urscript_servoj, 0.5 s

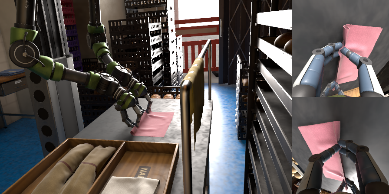R joints -46 -22 88 -66 -43 -89, 344 -87 29, 28 0 -96, -96 5 -28, 0, tips 0 -8 144, 12 3 145, -12 3 145. L joints -46 -22 89 -65 -43 -90, 344 89 30, 27 0 -96, 96 6 27, 0, tips 0 8 144, 12 -3 146, -12 -6 145. Torso joints 836. Base. Camera 717 -1063 470, -29 91 -29, 96 28 -8
servoj([-0.8037, -0.3884, 1.5425, -1.1481, -0.7523, -1.5508]) # right
rq_move(255) # right
set_thumb([0.000, -0.008, 0.144]) # right
set_index([0.012, 0.003, 0.145]) # right
set_middle([-0.012, 0.003, 0.145]) # right
servoj([-0.7947, -0.3900, 1.5500, -1.1283, -0.7510, -1.5692]) # left
rq_move(255) # left
set_thumb([0.000, 0.008, 0.144]) # left
set_index([0.012, -0.003, 0.146]) # left
set_middle([-0.012, -0.006, 0.145]) # left
set_torso([0.836])
set_base([0.000, 0.000, 0.0000])

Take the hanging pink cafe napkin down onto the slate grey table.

servoj([-0.8910, -0.4144, 1.5371, -1.1707, -0.8128, -1.4654]) # right
rq_move(254) # right
set_thumb([0.000, 0.000, 0.140]) # right
set_index([0.012, -0.003, 0.143]) # right
set_middle([-0.012, -0.004, 0.142]) # right
servoj([-0.8814, -0.4186, 1.5502, -1.1486, -0.8104, -1.4864]) # left
set_thumb([0.000, -0.002, 0.140]) # left
set_index([0.012, 0.006, 0.142]) # left
set_middle([-0.012, 0.001, 0.142]) # left
set_base([0.000, 0.000, -0.0001])
